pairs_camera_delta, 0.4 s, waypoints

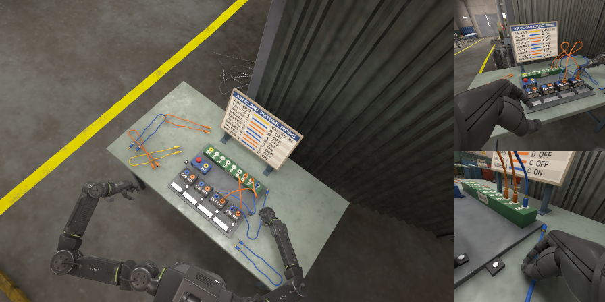R 193 359 1683, -56 19 80, 32 -85 42, 0, tips 13 34 103, 14 44 104, 6 37 62, -8 34 55, -18 32 50. L -433 209 1372, 39 65 65, -55 73 -40, 14, tips 12 -21 104, 13 -58 105, 5 -36 62, -9 -34 55, -18 -33 50. Base. Camera 1652, 10 -42 -90

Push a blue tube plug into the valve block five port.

R: position x=+16 y=+17 z=-5 rotation rx=+0.0 ry=+0.0 rz=+0.1 thumb thumb_x=+0 thumb_y=-2 thumb_z=+1 index index_x=-1 index_y=+4 index_z=+1 middle middle_x=-1 middle_y=+0 middle_z=+0 ring ring_x=+0 ring_y=+0 ring_z=+0 little little_x=+0 little_y=+1 little_z=+0 | L: thumb thumb_x=+0 thumb_y=+0 thumb_z=+0 index index_x=+0 index_y=+0 index_z=+0 middle middle_x=+0 middle_y=+1 middle_z=-1 ring ring_x=+0 ring_y=+0 ring_z=-1 little little_x=+0 little_y=+0 little_z=+0 | base forward=+0 left=+0 turn_left=+0.0
